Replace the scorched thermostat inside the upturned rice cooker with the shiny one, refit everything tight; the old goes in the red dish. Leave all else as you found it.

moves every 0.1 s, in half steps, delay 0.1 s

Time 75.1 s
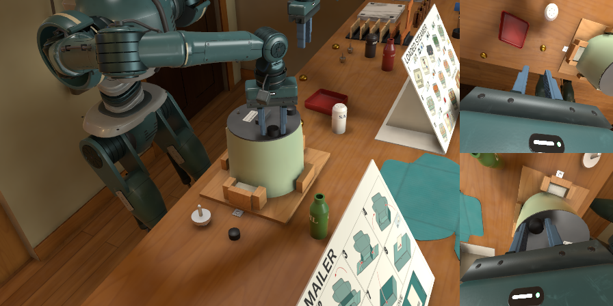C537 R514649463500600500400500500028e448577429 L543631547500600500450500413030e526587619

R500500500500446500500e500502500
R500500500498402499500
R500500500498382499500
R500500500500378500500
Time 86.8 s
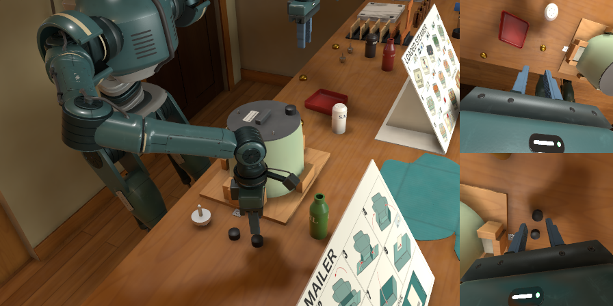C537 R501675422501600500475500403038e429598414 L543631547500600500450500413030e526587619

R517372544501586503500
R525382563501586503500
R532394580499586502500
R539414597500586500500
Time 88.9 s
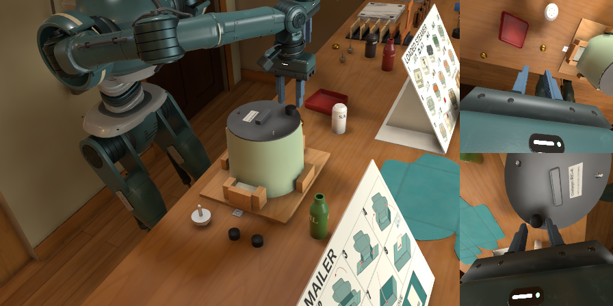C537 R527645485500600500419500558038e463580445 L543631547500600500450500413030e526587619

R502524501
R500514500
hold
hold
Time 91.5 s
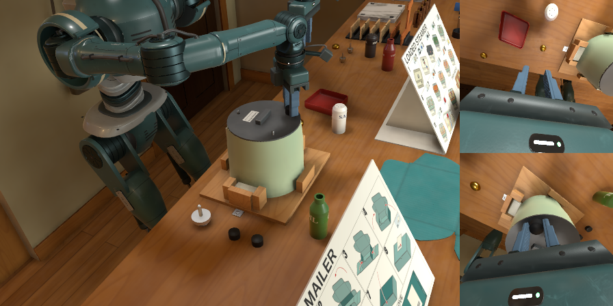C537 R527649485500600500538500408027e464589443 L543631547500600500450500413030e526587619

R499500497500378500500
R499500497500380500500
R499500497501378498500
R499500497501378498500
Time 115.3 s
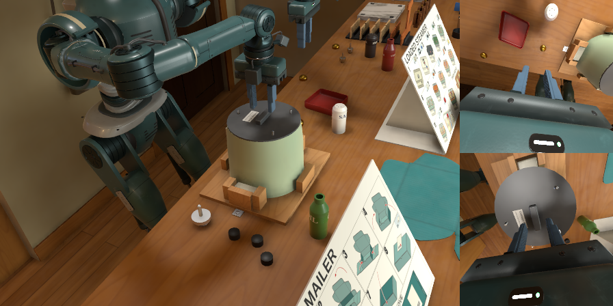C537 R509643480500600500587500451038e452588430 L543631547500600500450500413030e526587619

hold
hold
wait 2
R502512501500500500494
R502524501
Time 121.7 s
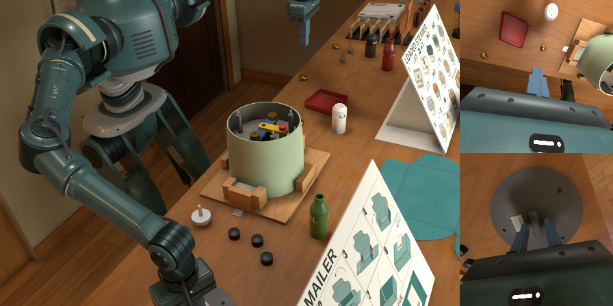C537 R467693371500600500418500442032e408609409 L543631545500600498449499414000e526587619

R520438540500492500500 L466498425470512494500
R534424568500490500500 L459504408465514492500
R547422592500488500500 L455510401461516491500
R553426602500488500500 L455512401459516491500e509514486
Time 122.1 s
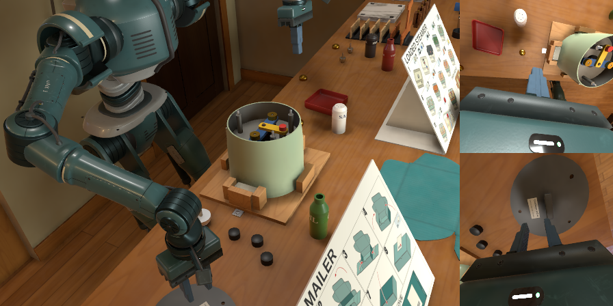C537 R473678384500600500422500437032e405603408 L535632528504597475441482422000e527589616

R556428605502486501500 L454512398459516491500e511514480
R556432605502486501500 L453514400459516491500e512518477
R559436608502486501500 L453516400460516489500
R558438610502488501500 L455516401460516489500
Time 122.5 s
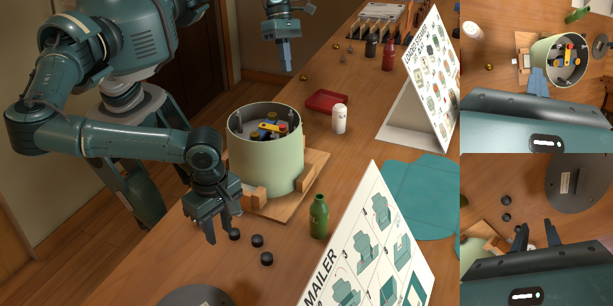C537 R486663407500600500429500429032e411597409 L525635507507585447430466437000e530593610

R556442609502488501500 L458518410461514489500
R558444610500488500500e566470518 L464518425468512489500
R559446613500486500500e572466524 L473518447475510492500
R559448614500486500500 L484516467483506494500
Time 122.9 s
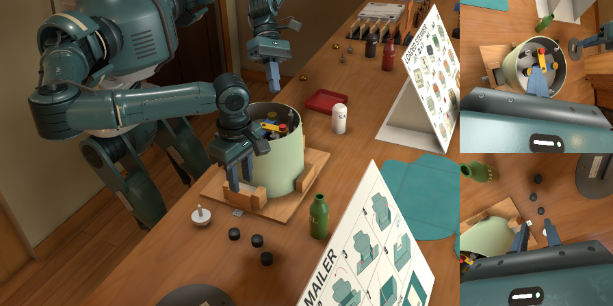C537 R498651430500600500436500423032e424591413 L517638491506570429423458452000e532600602

R559454614502488501500 L492510485491504497500
R561456613502488501500 L497504495
R563464616500488500500
R562472618500488500500
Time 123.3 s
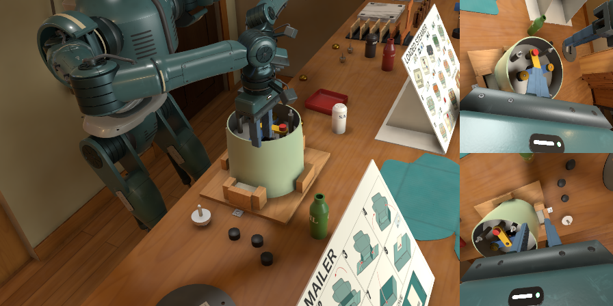C537 R511642454500600500443500418032e443587422 L516639489506567426421458455000e532602602

R554490604500488500500
R544510584501490498500
R530524554501492498500
R515526524
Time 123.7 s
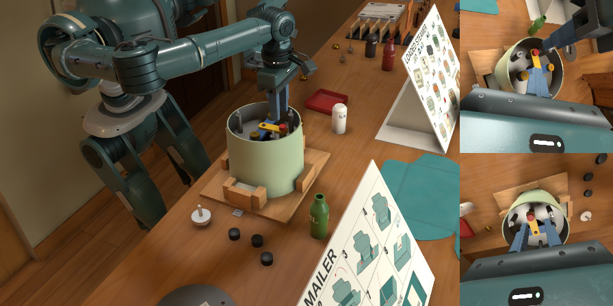C537 R520643473500600500449500414032e456587433 L516640489506567426421458455000e532602602

R504520506
hold
hold
hold
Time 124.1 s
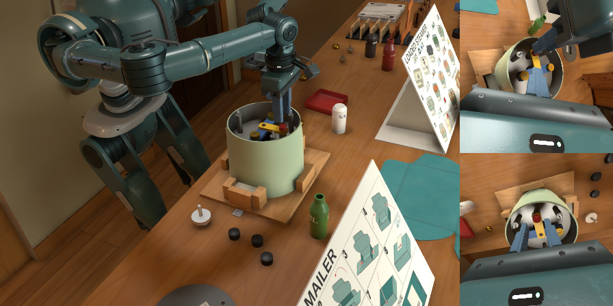C537 R521646474500600500450500414032e456588434 L516640489506567426421458455000e532602602

hold
R499522497500500500497 L501526498
R499542497 L501550498
R501546498 L499554497
R502530501 L498540499
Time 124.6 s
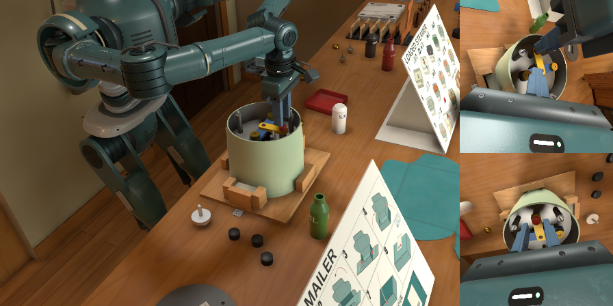C537 R521651473500600500450500413029e457592433 L516646488506567426421458455000e532606601

R500514500 L499528502500498500500
L500520500e500506500
L500520500
hold
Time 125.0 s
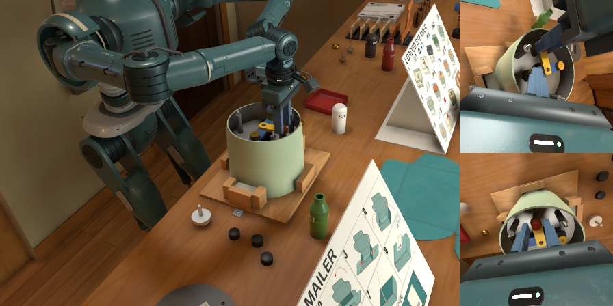C537 R520654473500600500450500413029e457592433 L516650488507566425421457455000e532608602

hold
hold
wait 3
R503502497
hold
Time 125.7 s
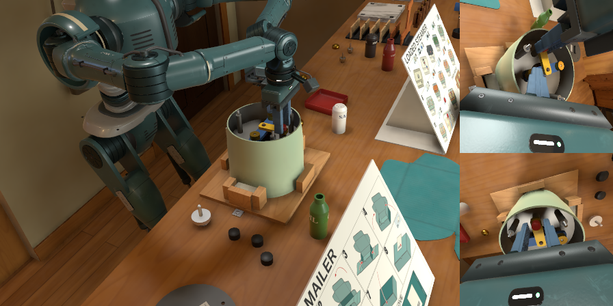C537 R521654473500600500450500414029e457593433 L516650488507565425421458456000e532608602

R503502499
hold
hold
R503500499502500501471
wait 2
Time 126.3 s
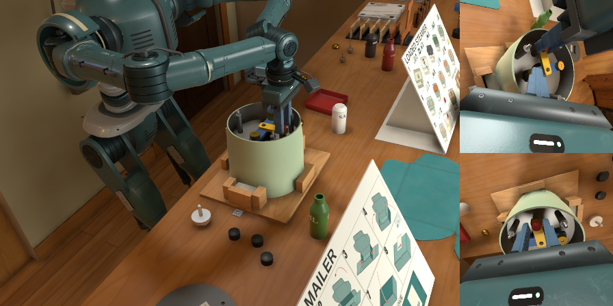C537 R521654473500600500450500414019e457593433 L516650488507565425421458456000e532608602

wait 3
R501500498
R501496498
R501492498
R501486498
R501482498
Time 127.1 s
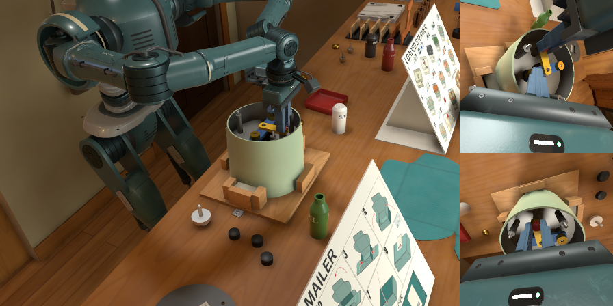C537 R521654473500600500450500413017e457593433 L516650488507565425421457456000e532608602

R501478498
R501484498
hold
R503502499
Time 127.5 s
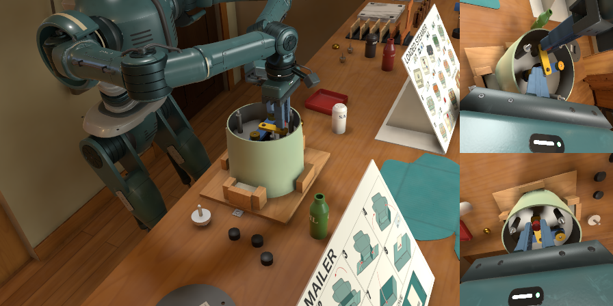C537 R521651473500600500450500414017e456591433 L516650488507565425421458456000e532608602

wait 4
R500502500
hold
hold
hold
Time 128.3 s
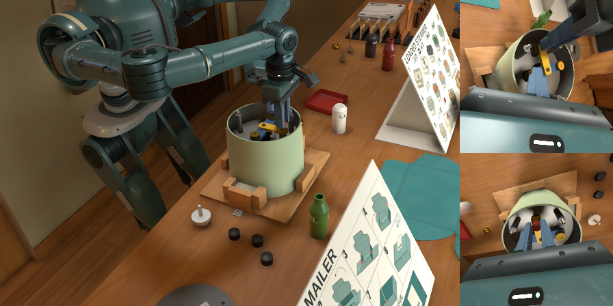C537 R521651473500600500450500414017e456591433 L516650488507565425421458456000e532608602

R501470496500504500500 L500486500
R499440491500508500500 L503456503
R487432468500512500500 L509438516509498503500
R476452439500518500500 L518450540520496504500
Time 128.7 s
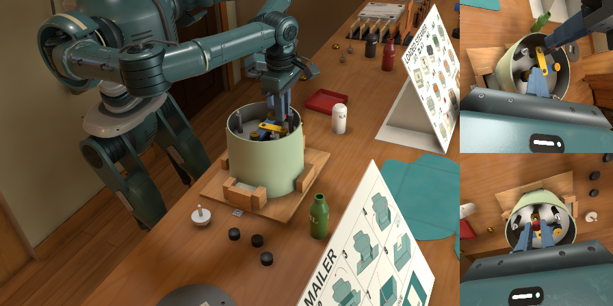C537 R520641470500600500445500416017e454587432 L517643490507568427422458453000e532603602

R467492409500522500500 L536462575534492505500
R462528392499526502500e437508448 L553468606546490509500
R458554391499528502500e435520449 L561470628551488511500
R461564394500528500500e437530454 L560474636555488512500
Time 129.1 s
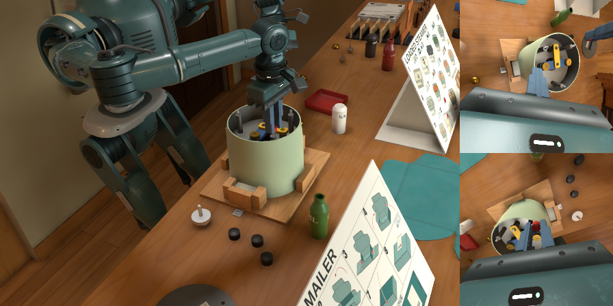C537 R512644450500600500431500427017e442588422 L526635510507587451428470437000e529592612

R461574396500526500500e441532461 L563476641558488511500
R462580399500526500500 L562480637556490510500
R465582402500528500500 L553486619547490509500e489480515
R466582405498528499500 L544490595540492507500
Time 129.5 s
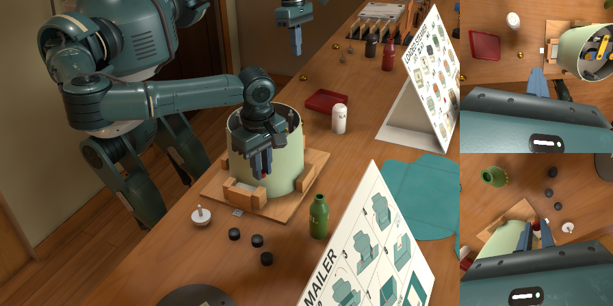C537 R504661428500600501418500443017e430595415 L539631538502599486435491425000e526587618

R465586408498526499500 L528500562527494503500
R465590408500528500500 L517506537516496501500
R468592411500528500500 L509506518508498501500
R472594419498526499500 L504502506
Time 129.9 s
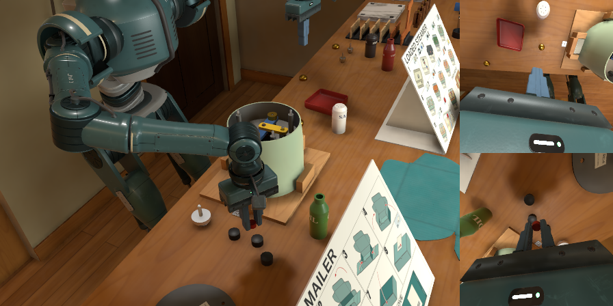C537 R498677411500600501409500458017e425601413 L543631546500600499437499422000e525586619

R480586441498520499500
R487572464500516500500
R495550484
R499528496
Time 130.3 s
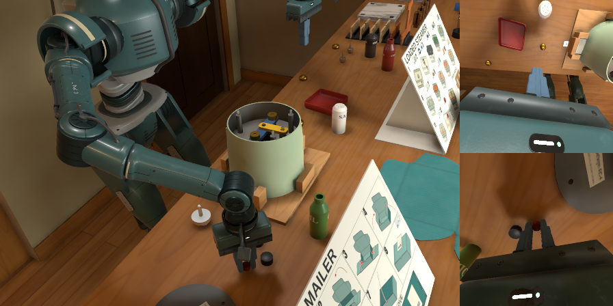C537 R494695400500600501404500471017e425611413 L543631547500600500437500422000e525586619

R500512500
hold
hold
R500502500500500500517
hold
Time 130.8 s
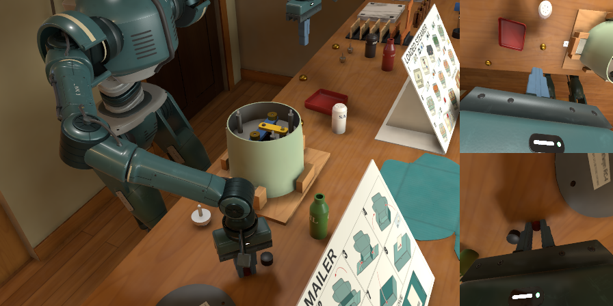C537 R494696400500600500404500471017e425612414 L543631547500600500437500422000e525586619

hold
hold
R499492502
R501462503500496500500
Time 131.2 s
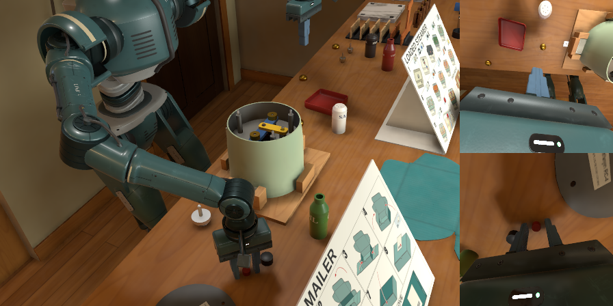C537 R494696400500600500404500471034e425612414 L543631547500600500437500422000e525586619

R503424505500490500500
R506392519500480500500
R510374539500474500500
R516376560500472500500
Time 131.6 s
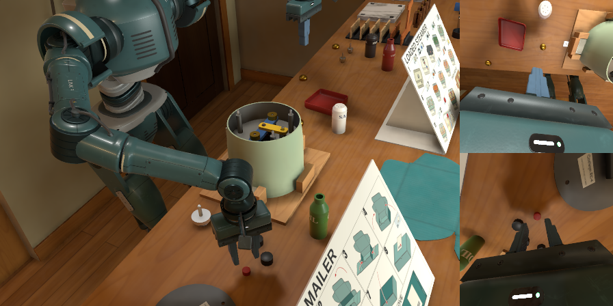C537 R495679403500600500408500462034e422603411 L543631547500600500437500422000e525586619

R520384578499470502500e509446503
R525402595499470502500e527452509
R531414609502472501500e537460515
R534430619502472501500e548468520
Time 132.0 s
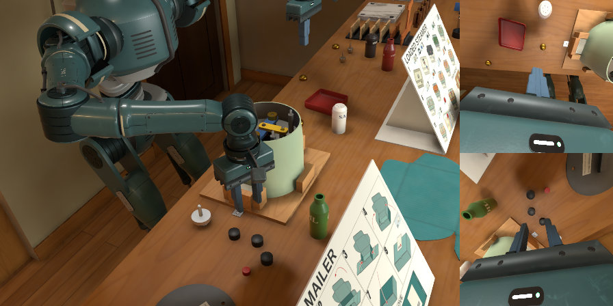C537 R499655420500600500418500443034e425592413 L543631547500600500437500422000e525586619

R534442625500470500500e556470527
R537454630500472500500
R536466632502472501500
R539478635502472501500
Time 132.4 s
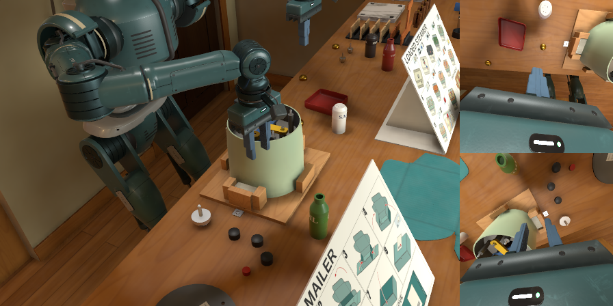C537 R507644447500600500431500427034e439587420 L543631547500600500437500422000e525586619

R539490631500472500500
R530504611500476500500
R522514581500482500500
R514520547503490499500
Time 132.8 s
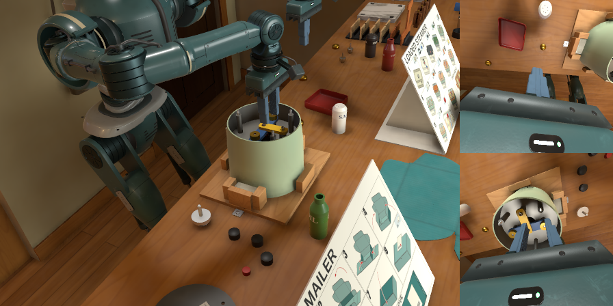C537 R514643472500600499446499416034e453587430 L543631547500600500437500422000e525586619

R507520523503494499500
R502512507
R499504502500498500500
hold
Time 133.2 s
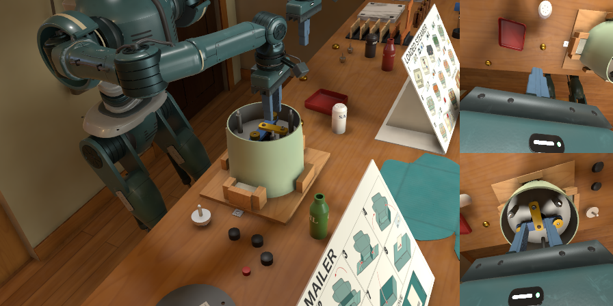C537 R515646477500600500450500413034e454588432 L543631547500600500437500422000e525586619

R501500498
hold
hold
R500500500
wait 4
R499498502
hold
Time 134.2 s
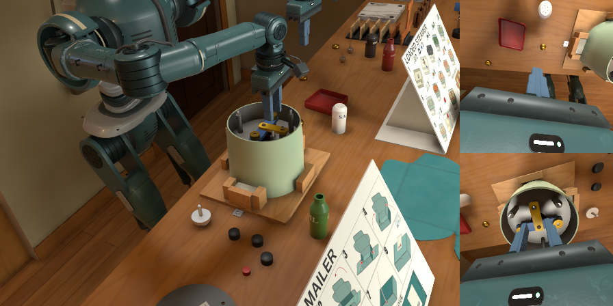C537 R515646477500600500450500413034e454588432 L543631547500600500437500422000e525586619

hold
hold
R498528499
R498552499
R498554499
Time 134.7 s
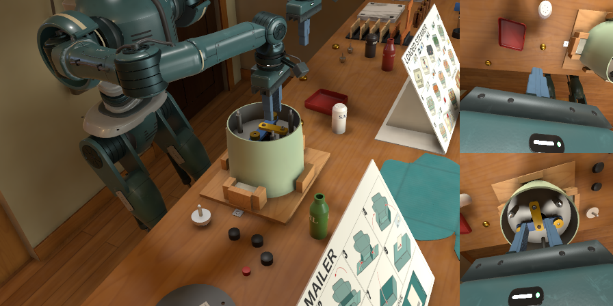C537 R515649477500600500450500413034e454590432 L543631547500600500437500422000e525586619

R500538500
R500520500
hold
hold
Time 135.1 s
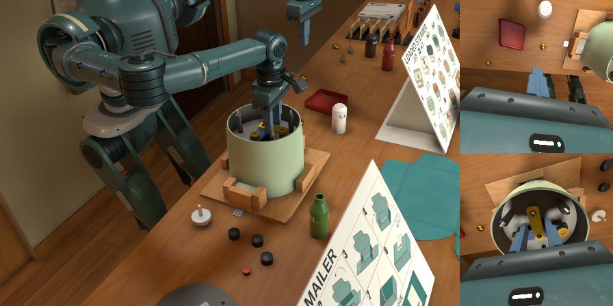C537 R515656477500600500450500413034e455593431 L543631547500600500437500422000e525586619

hold
R500500500500500500466
hold
hold
hold
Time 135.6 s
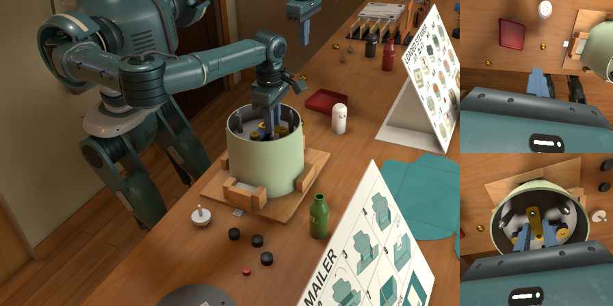C537 R515656477500600500450500413021e455593431 L543631547500600500437500422000e525586619

hold
hold
R500492500
R500478500
R500460500
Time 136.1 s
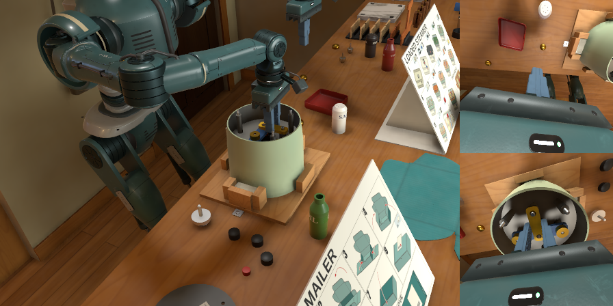C537 R515654477500600500450500413021e455592431 L543631547500600500437500422000e525586619

R498448499500502500500
R486446485500510500500
R465454459499522502500e461468470
R442468432500534500500
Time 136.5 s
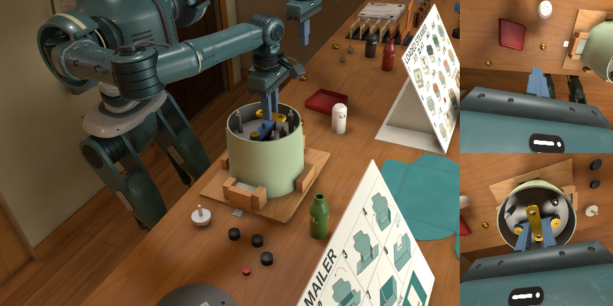C537 R512643473500600500443500418021e450586428 L543631547500600500437500422000e525586619

R423486413500544500500
R414502404499548502500
R413512401499548502500
R414522404499546502500
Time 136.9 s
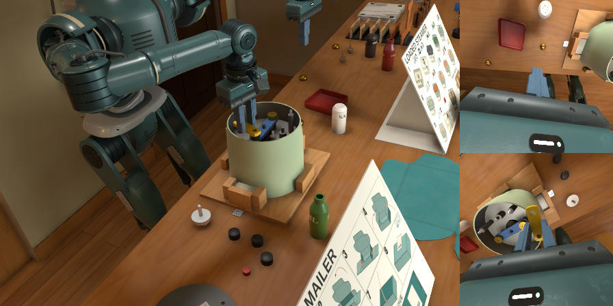C537 R495643454500600500420500441021e429586415 L543631547500600500437500422000e525586619

R416530405500548500500
R418540405500548500500
R421548408499546502500
R423558413499546502500e404524491
